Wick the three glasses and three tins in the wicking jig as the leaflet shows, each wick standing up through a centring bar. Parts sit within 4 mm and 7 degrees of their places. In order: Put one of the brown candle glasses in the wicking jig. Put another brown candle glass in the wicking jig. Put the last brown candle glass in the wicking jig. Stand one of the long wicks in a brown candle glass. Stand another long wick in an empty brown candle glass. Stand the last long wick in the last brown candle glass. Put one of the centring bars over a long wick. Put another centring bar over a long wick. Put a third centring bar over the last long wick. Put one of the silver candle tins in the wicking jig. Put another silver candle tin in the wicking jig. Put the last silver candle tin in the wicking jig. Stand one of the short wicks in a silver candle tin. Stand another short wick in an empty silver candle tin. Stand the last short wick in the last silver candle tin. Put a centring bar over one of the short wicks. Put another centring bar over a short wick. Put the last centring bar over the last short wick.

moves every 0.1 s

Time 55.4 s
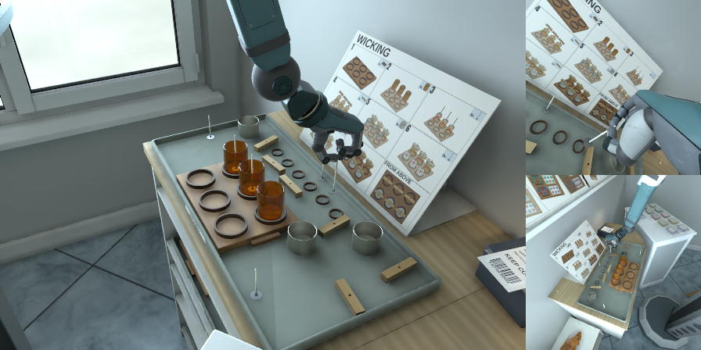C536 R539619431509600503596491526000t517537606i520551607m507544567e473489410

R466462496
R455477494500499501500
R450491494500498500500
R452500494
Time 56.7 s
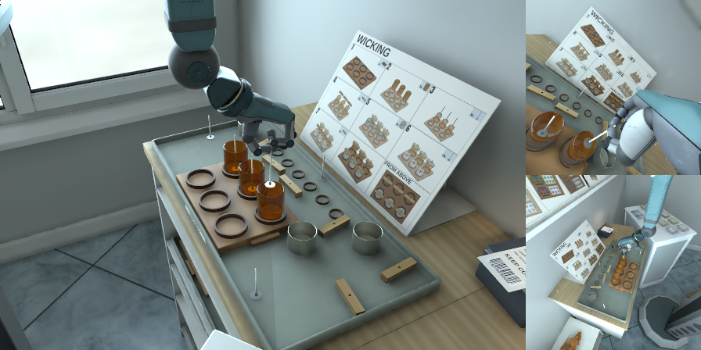C536 R507612427509600503595491529000t517537606i520551607m507544567e468474411

R499521501500499498500
R499528501
R500529500
R500525500
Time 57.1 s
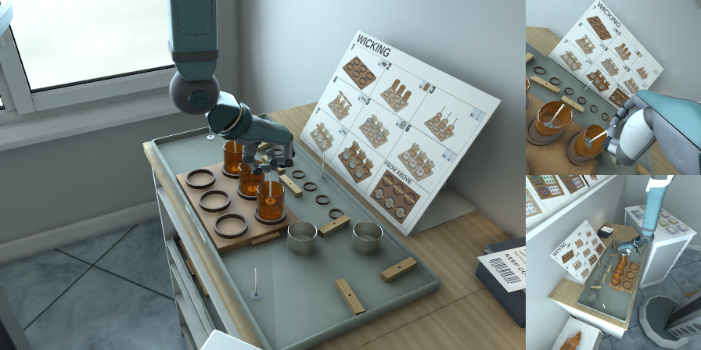C536 R507624427510599503595490530000t517537606i520551607m507544567e471485412

R500520500
R500514500
R500510499500500499500
hold
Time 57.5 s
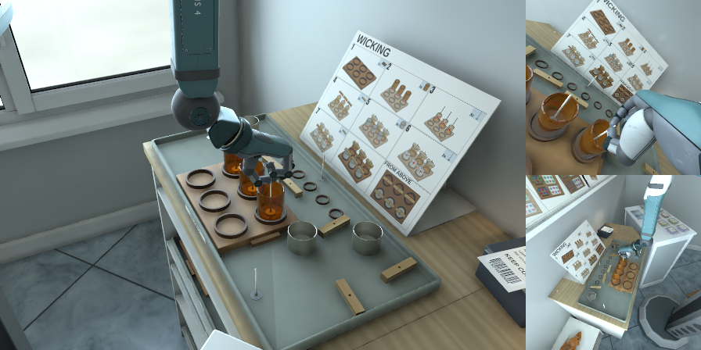C536 R507629427511599503595489530000t517537606i520551607m507544567e473491413

hold
R499500500
hold
R500500500
hold
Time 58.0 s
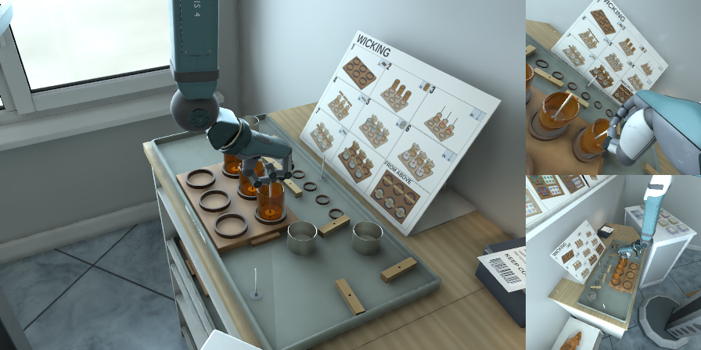C536 R507629427511599503595489530000t517537606i520551607m507544567e473492413

Rt501501500i500499500
Rt500499500i500499500
Rt500498500i500502500
Rt500496500i500504500
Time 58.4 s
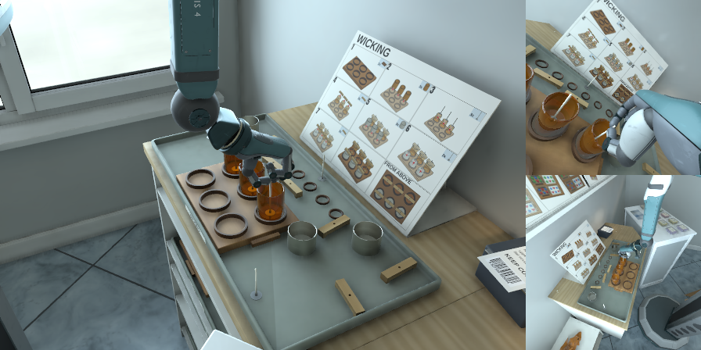C536 R507629427511599503595489530000t517535606i519552607m507544567e473492413

Rt500494500i499510500m500500502
Rt500496500m500500505
Rt500500501m500500506
hold
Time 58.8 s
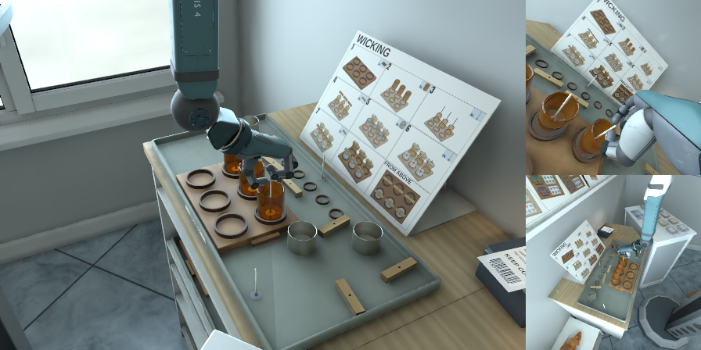C536 R507629427511599503595489530006t517531606i519561607m507544571e473492413

Rm499500503
hold
R500499500m500500501
hold
R500497500
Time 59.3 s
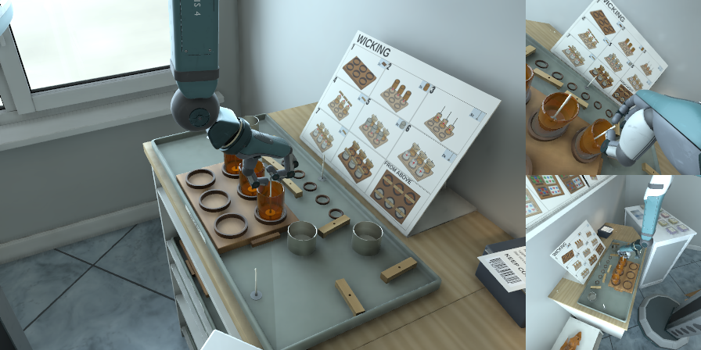C536 R507629427511599503595489530005t518532607i518562607m506544574e473492413

R500492500
R500490500
R499491500
R500494500
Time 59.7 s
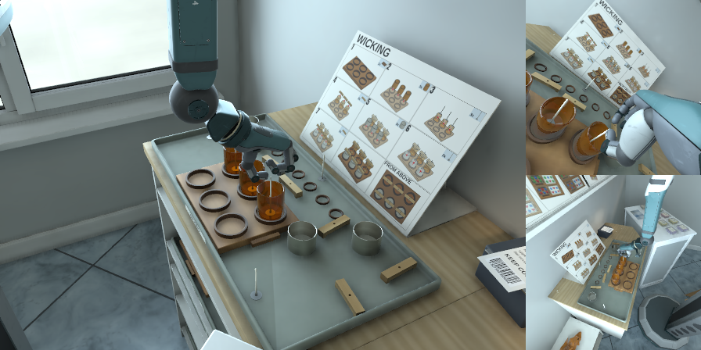C536 R507625427511599503595489530005t518532607i518562607m506544574e472488413

R500497500
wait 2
Ri499500501
Rt500497504i499505506m500500504
Rt500486514i498518516m499502520
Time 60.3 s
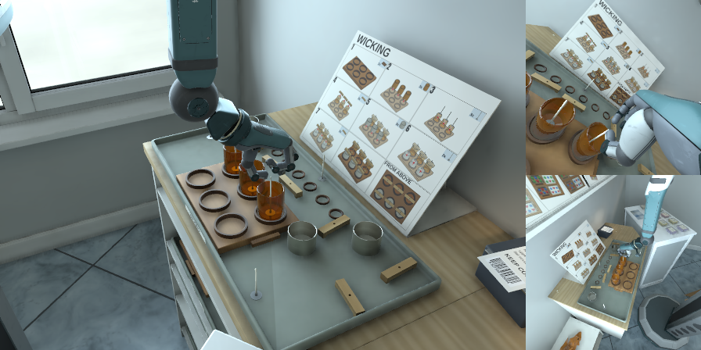C536 R507625427511599503595489530009t517530610i517565613m506543577e472488413

Rt501469517i500532516m497522542
Rt500465512i503536508m498554544
Rt499473503i505523500m499552527
Rt497485498i504510498m501535507
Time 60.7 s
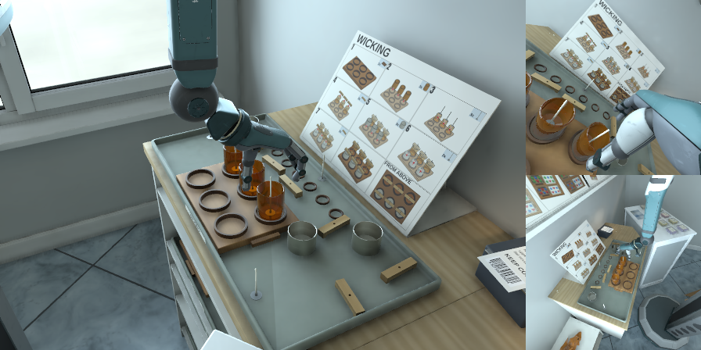C536 R507625427511599503595489530091t517493624i520603625m504594626e472488413

Rt498493498m500518500
hold
hold
R500495500t500512502i500493501m500492500
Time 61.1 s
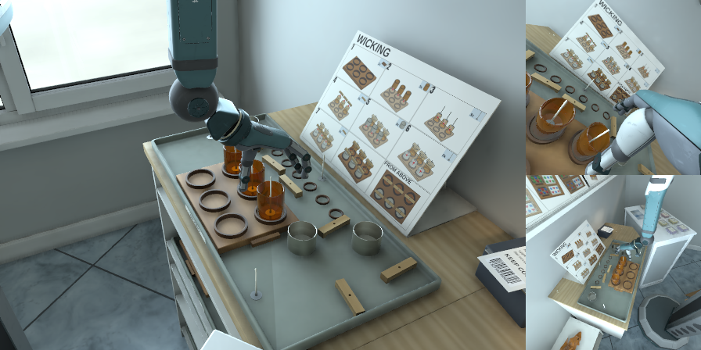C536 R507625427511599503595489530096t516489623i521604625m504606626e472488413

R500491500t500517502i500488501m500488500
R501488501t500515501i500491500m500489500
R501487504t499510499i500494498m500489499
R504488510500498501500t499509499i500494499m500488500
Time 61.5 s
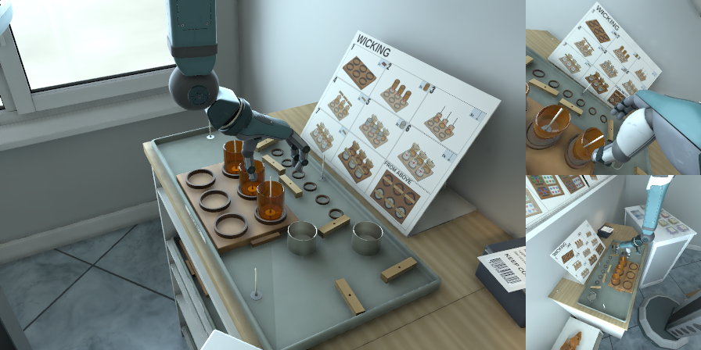C536 R508619428510599503595489530068t515507624i521590626m504590625e471483413

R506491516500497502500t500513500i500490500m500488500
R508494520500497502500t500513500i500488500m500488500
R508497523500497502500t500510500i500489500m500488500
R508499523500497502500t500509500i500488500m500488500
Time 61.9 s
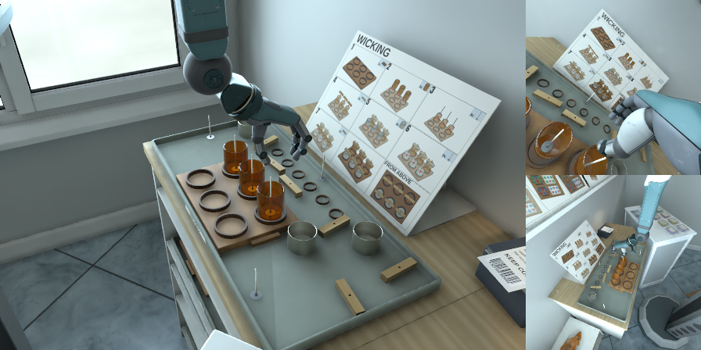C536 R511617437507600503593492535039t515521624i521576626m504574625e469480416

R509499523500497502500t500504500m500493500
R509502523500497502500t500502499i500497499m500499499
R508505523500497502500t500503500i500495500m500497500
R507509521500497501500t500501500i500497500m500499500
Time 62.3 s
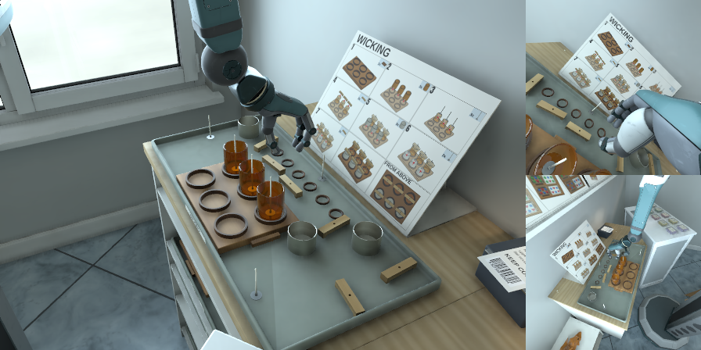C536 R514619447504600503592495539028t515526624i521568625m504569625e468482421

R506513519500498501500t500503500i500496500m500498500
R505517515500498501500t500501500i500499500
R505520512t500505499i500497499m500498500
R503521509500499501500t500501500i500498500m500499500
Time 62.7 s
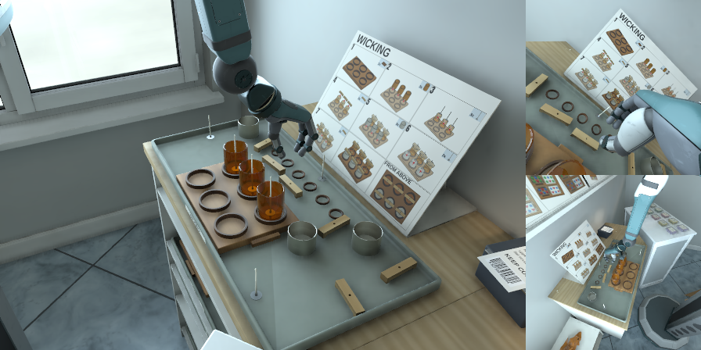C536 R517627453503600503591496541022t515529624i521565625m504567625e468490424

R502520506t500504499i500497499
R501519504t500498500i500501500
R501517503
R501515502t500498501
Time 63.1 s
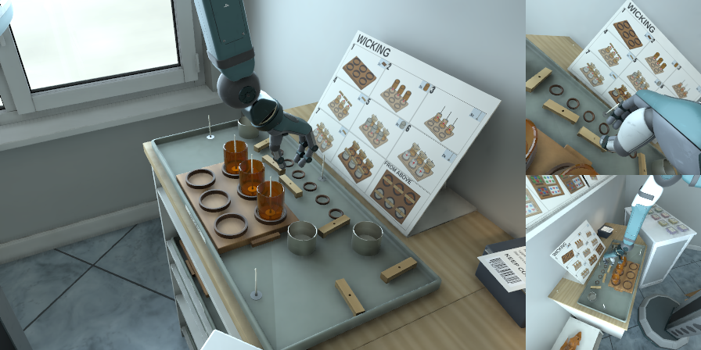C536 R517635454502600503591497542023t515528624i521565625m504567625e468498426

R500513501
R500511500
R500508500
R500507500
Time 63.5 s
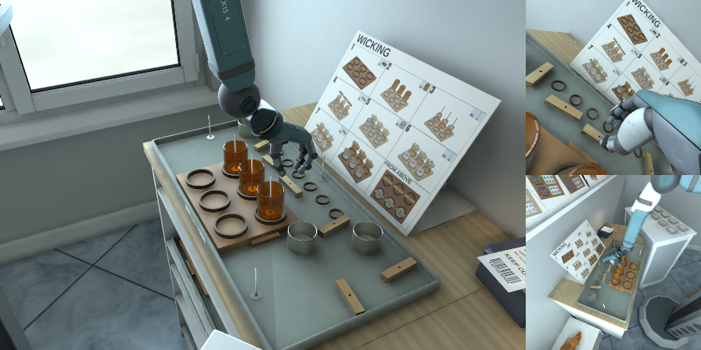C536 R517639455502600504591497542024t515528624i521566625m504567625e469503426

R500505500
R500502500
hold
hold
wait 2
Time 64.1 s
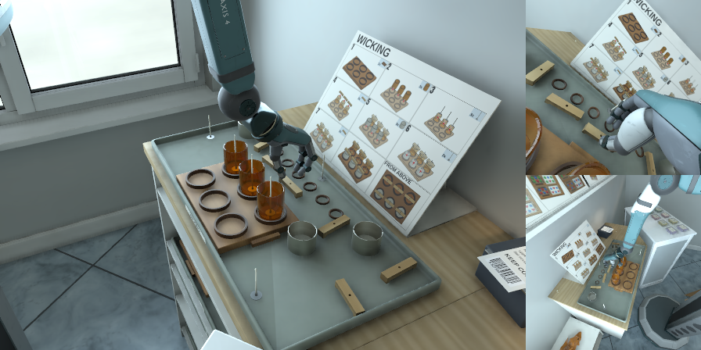C536 R517640455502600504591497542024t515528624i521566625m504567625e469504426

R500509500
R500518500
R500519500
R500514500
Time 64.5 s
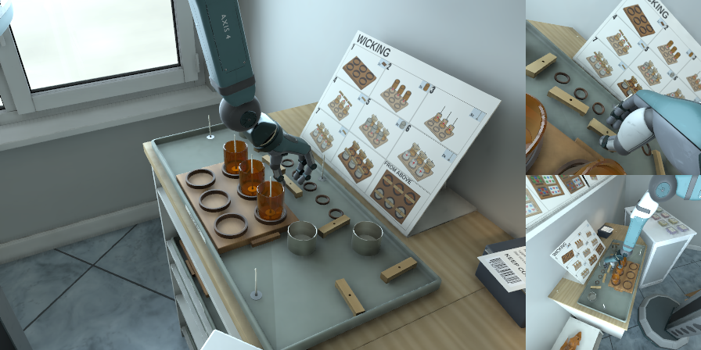C536 R517646455502600504591497542024t515528624i521566625m504567625e468510426

R500507500
hold
R500500500
hold
Rt500506500i500497500m500496500
hold
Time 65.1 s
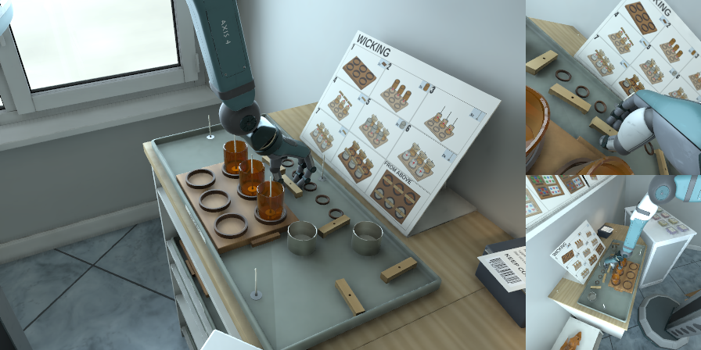C536 R517648455502600504591497542022t515529625i521565625m504566625e468512426

Rt500505500i500496500m500495500
Rt500505500i500496500m500495500
Rt500502500m500495500
Rt500503499i500499500m500499500
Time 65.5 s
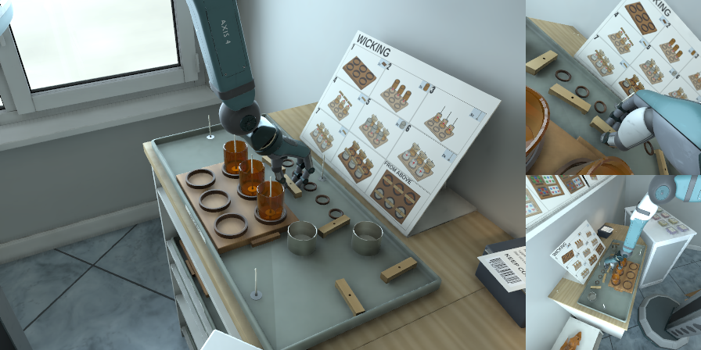C536 R517647455502600504591497542013t515533625i521561625m504561626e468512426

Rt501509497i500497499m500499499
Rt501515495i500493498m500497498
R500498500t501516495i500491497m500495498
R500488500t501515495i499490497m500494498
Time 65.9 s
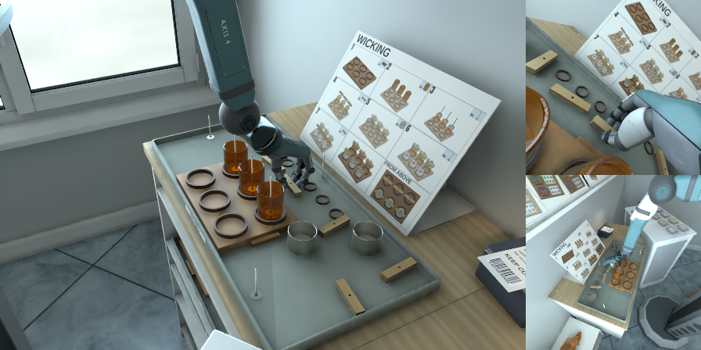C536 R517647455502600504591497542011t515535624i521561625m504562625e468511426

R500476500
R498465499
R496457499
R492453498500499500500
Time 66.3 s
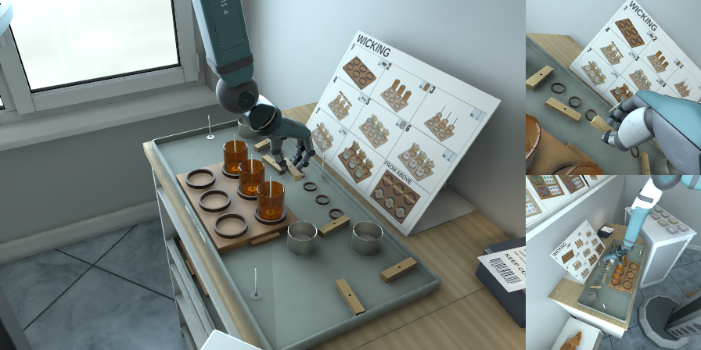C536 R516633454502600504591496542011t515535624i521561625m504561625e468498426

R487453496
R477462492
R468474489500499501500
R465488488
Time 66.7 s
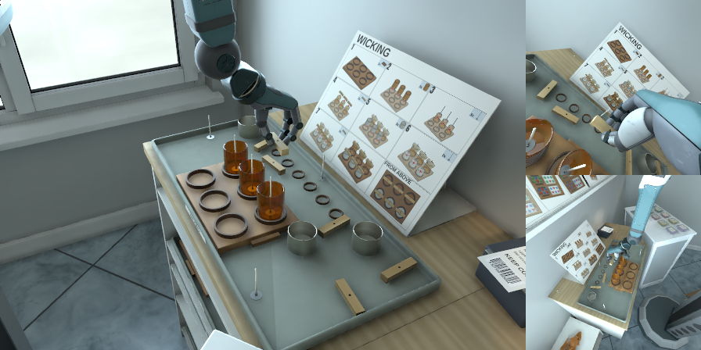C536 R509618452503600504590496542011t515535624i521561625m504561625e465480425

R467499490499498501500
R476506493
R485508495
R493506497500500500500
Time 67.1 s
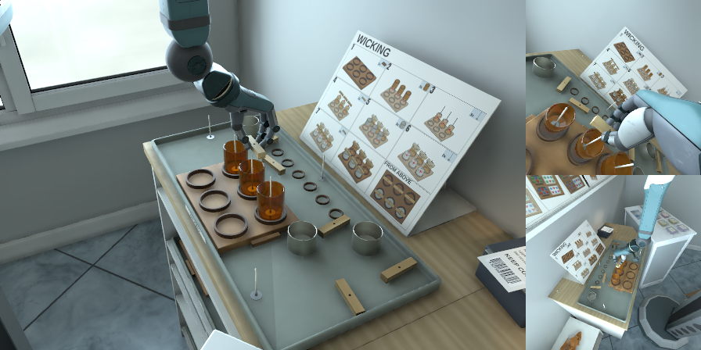C536 R497618448502600503590497544011t515535624i521561625m504561625e464479426

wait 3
R500500500
hold
hold
R499504500501500498500
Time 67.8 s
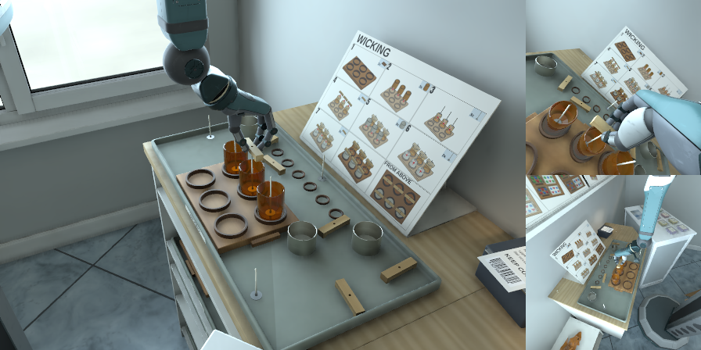C536 R496619447502600503590496544011t515535624i521561625m504561625e464480426

R498509500502499497500
R499512500t500514495i500490496m501494497
R500513500500500499500
R500513500
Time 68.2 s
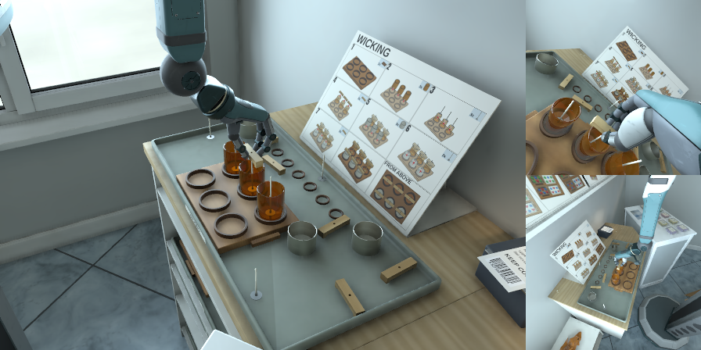C536 R496623448505600505589493545011t515535624i521560625m504561625e465485427

R500513500
R499512499
R500508500
R500504500
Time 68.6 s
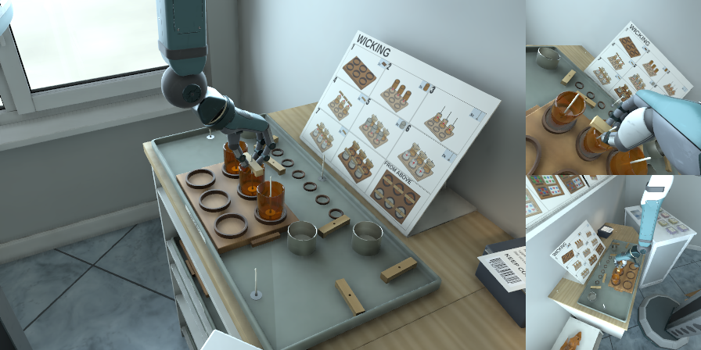C536 R496628448505600505589493545011t515534624i521560625m504561625e466490427

hold
hold
Rt501512496i500494498m500496498
Rt500504499i500498499m500499499
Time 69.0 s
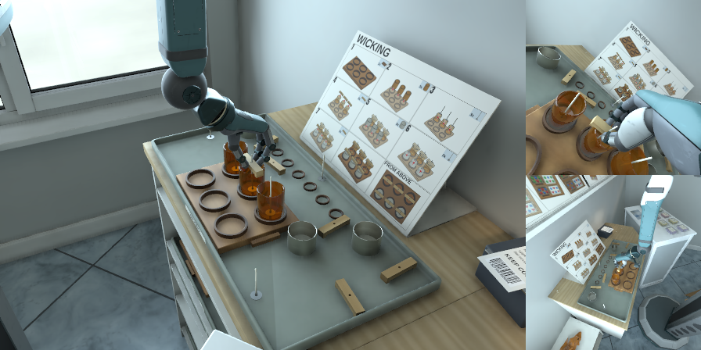C536 R496629448505600505589493545011t515534624i521560625m504561625e466490427

Rt500499500i500501500m500501500
Rt500497500i500503500m500503500
Rt500497500i500503500m500503500
hold
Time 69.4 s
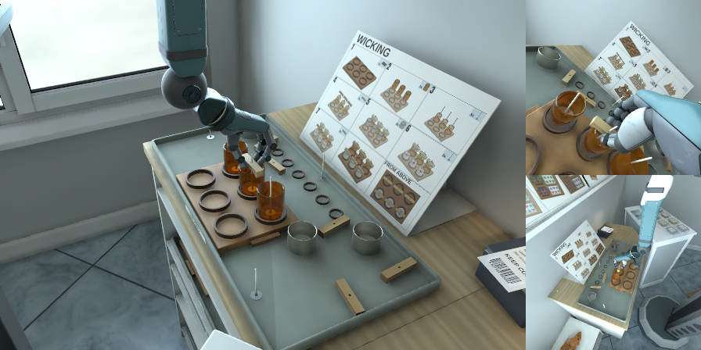C536 R496629448505600505589493545018t515531624i521564625m504565625e466490427

Rt500497500i499500500
R500499500i500500501
R500496500
R501486501i500501500
R502477504499498499500
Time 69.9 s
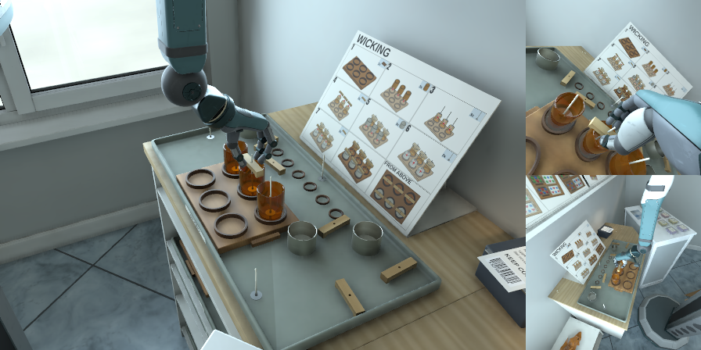C536 R496626448505600505589493545021t515529624i521564625m504565625e466487427

R506473515496492498500
R510476525494487497500
R513484532492485495500
R514494533492484495500
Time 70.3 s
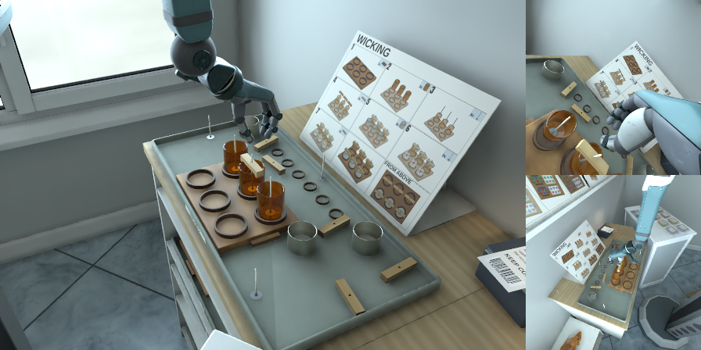C536 R500616456510599498580493559021t515529624i521565625m504565625e462479430

R514502534492483495500
R514511534492484494500
R512526531493486495500
R510539526494488496500
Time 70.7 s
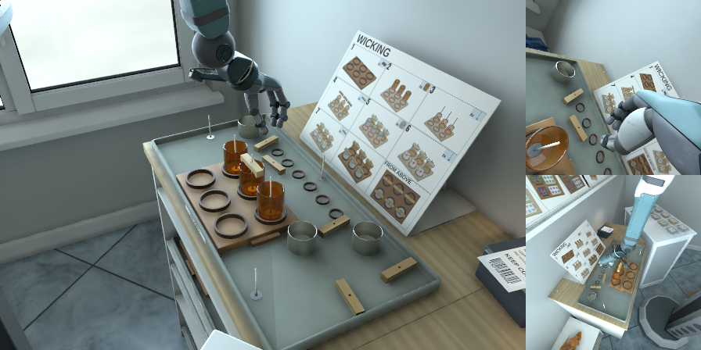C536 R507622470519598490564496577021t515529624i521565625m504565625e460486436

R506543517497492497500
R502539509499496498500
R500529504
R499520501
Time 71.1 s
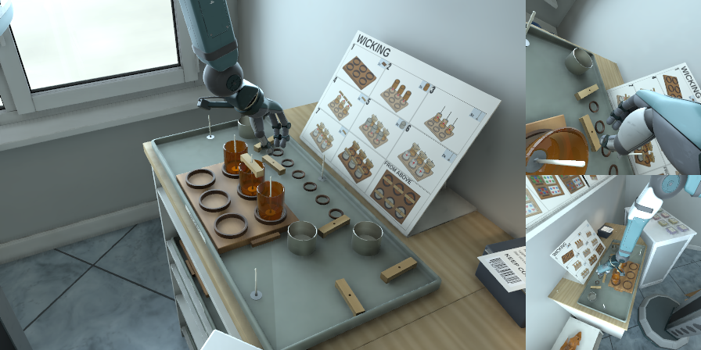C536 R509637475523597487558497582021t515529624i521565625m504565625e461503439

R499510500
hold
R500500500
hold
hold
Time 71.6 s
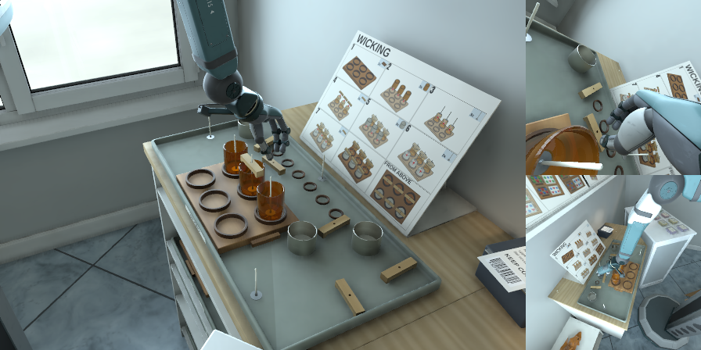C536 R509640475523597488558497581021t515529624i521565625m504565625e461506439

R500509500t500498500i500502500m500502500
R500518500
R500519500
R500514500
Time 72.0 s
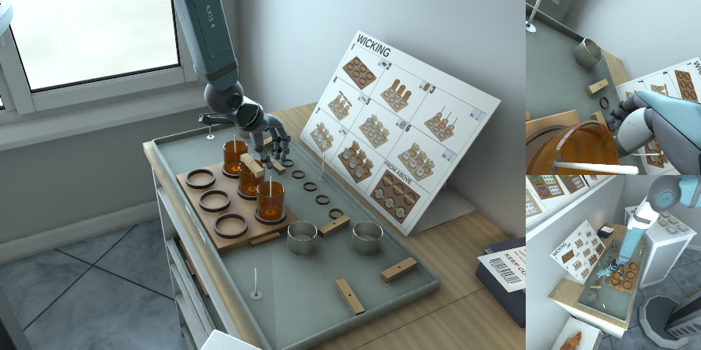C536 R509647475523597488558497581025t514527624i521567625m504567625e460511439

hold
R499502500
hold
hold
R501500499502503502500t501501500
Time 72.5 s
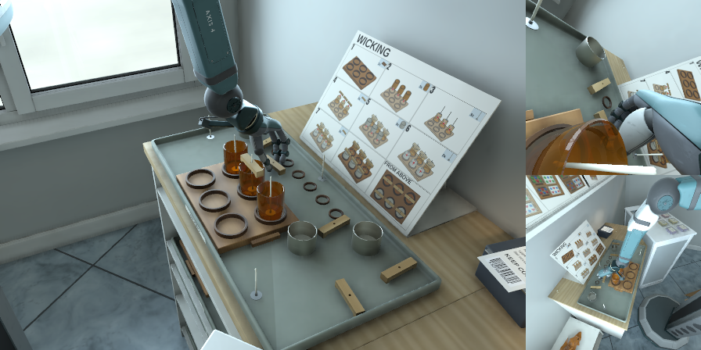C536 R509648475523597488558496581025t514527624i521567625m504567625e460513439

R501499498504508505500t501505499i500498500m500499500
R501499498505510506500t500502500m500498500
R501499498505510506500t500505499i500498500m500499500
R500500498504508505500t500498500i500501500m500501500
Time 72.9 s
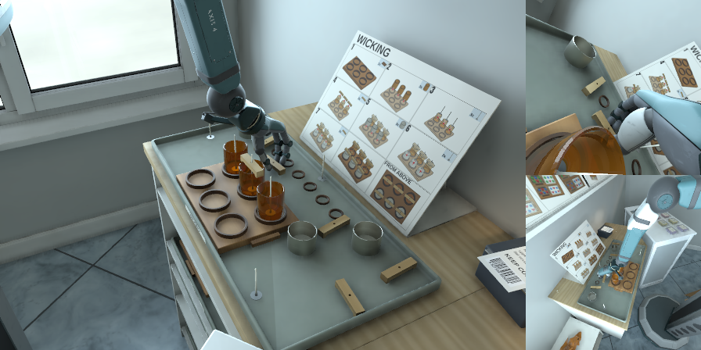C536 R509648474514599492568496573020t515530624i521565625m504565625e461513438

R500500499503506503500t500498500i500500501m500499500
R500500499502503502500m500499500
Ri500499500
hold
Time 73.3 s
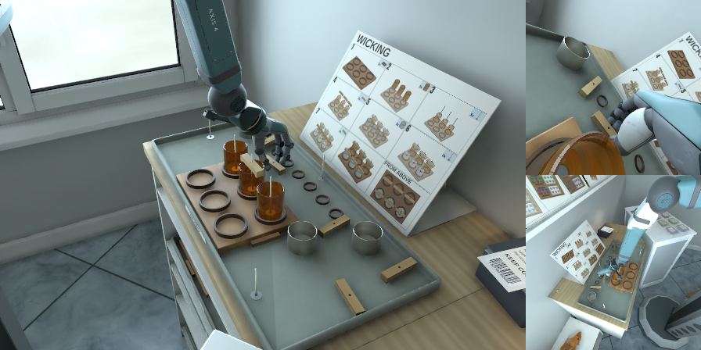C536 R508648474510599494572497569022t515528624i521565626m504565625e461513438

R500500500500500500500
Rt500504501i500494500m500496501
Ri500495500m500496500
Rt500504500i500494500m500495500
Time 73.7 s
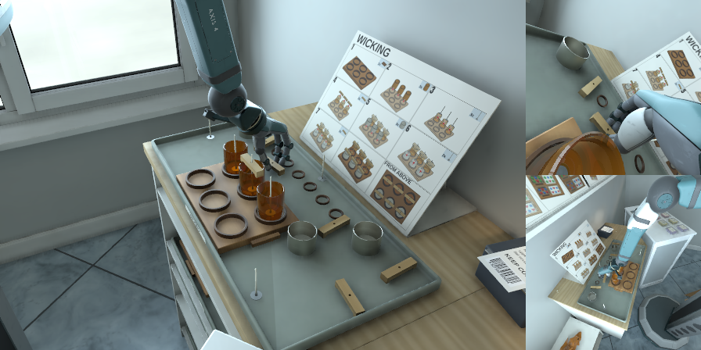C536 R508648474510599494572497569016t515531625i521561626m504562626e461513438

Rt500501500i500499500m500494500
hold
Rt500502499i500497499m500500499
Rt501509497i500493498m500499498
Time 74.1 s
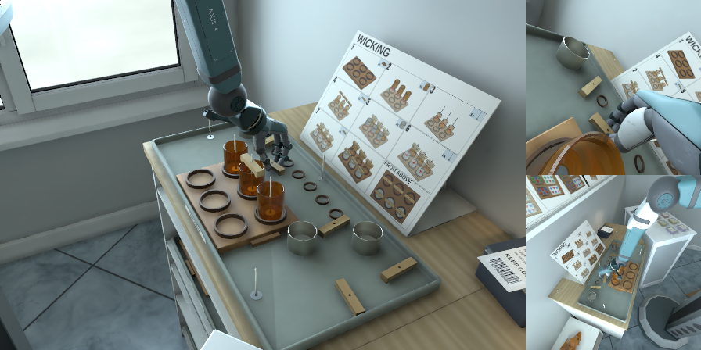C536 R508648474510599494572497569014t515530625i521560626m504558626e461513438

Rt501515496i500490497m500497498
R500498500t502518495i499489496m500495498
R500488500t502517495
R500476499
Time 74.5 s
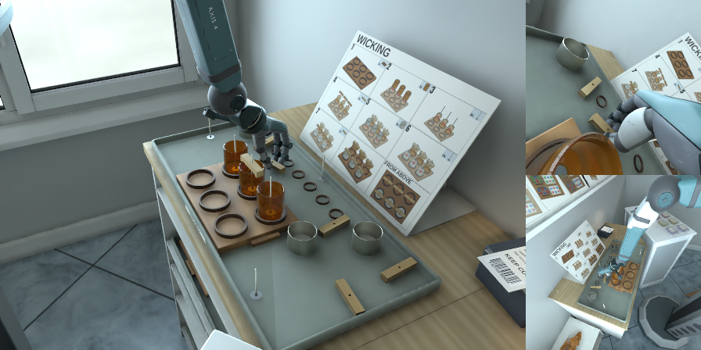C536 R508647474510599494572497569011t515533624i521559626m504559625e461511438

R501464496
R500456492500501500500
R499454486500503500500
R499456478500504501500
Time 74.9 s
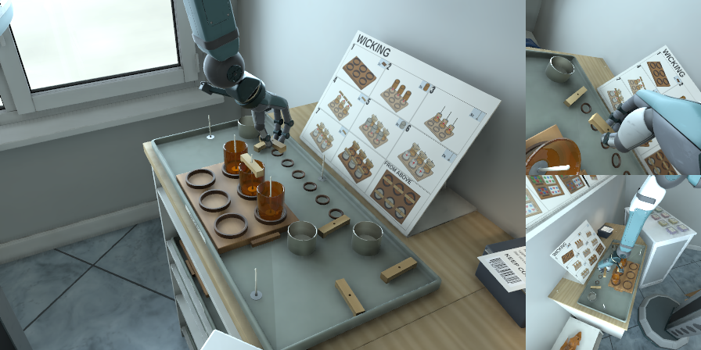C536 R508629471511599495574496568011t515533624i521559626m504559625e462493436

R499463469500505501500
R499471461500507500500
R499482454500508500500
R499491450499509500500
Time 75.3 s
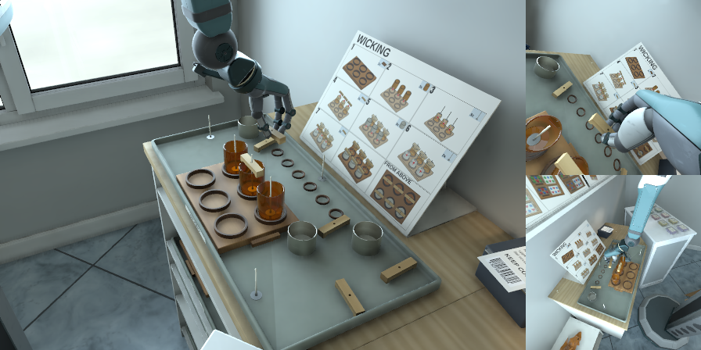C536 R507616456510599494580496560011t515533624i521559626m504559625e463479428

R499498448499509501500
R498502449499510501500
R499504455500509500500
R499505462500508500500
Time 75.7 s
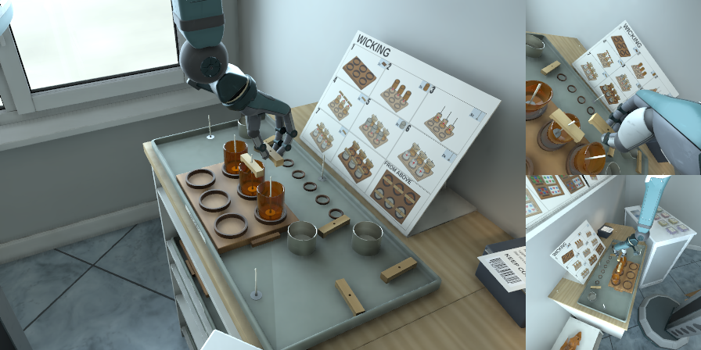C536 R506616435508599492587496549011t515533624i521559626m504559625e467477418

R500507473500506500500
R500509482
R500506491499501500500
R500502496
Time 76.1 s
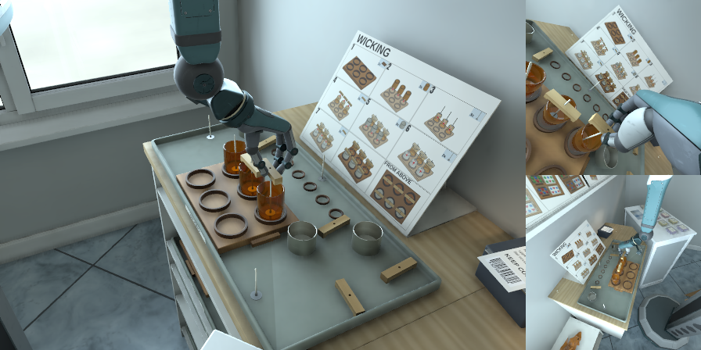C536 R506619427508599492590497544011t515533624i521559626m504559625e470480413

hold
hold
hold
R501504500500500499500
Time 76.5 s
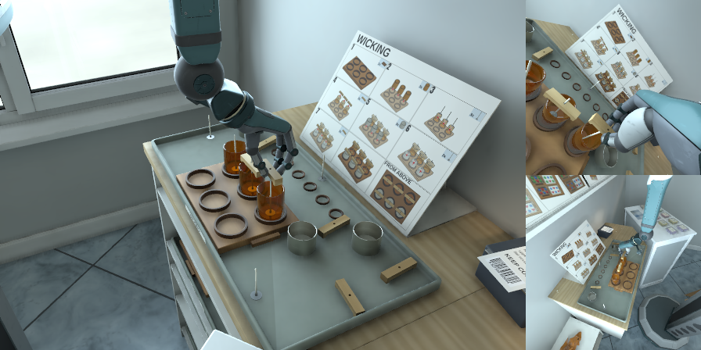C536 R506619427508599491590497544011t515533624i521559626m504559625e470479413

R501509500499499499500
R501512500499499499500
R500512500
R500513501
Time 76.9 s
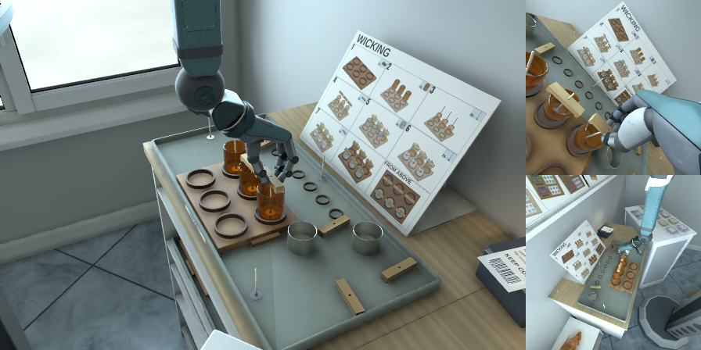C536 R507624427509599491589496545011t515533624i521559626m504559625e471484413

R500513501
R500511501
R499508500500500500500
R500504500
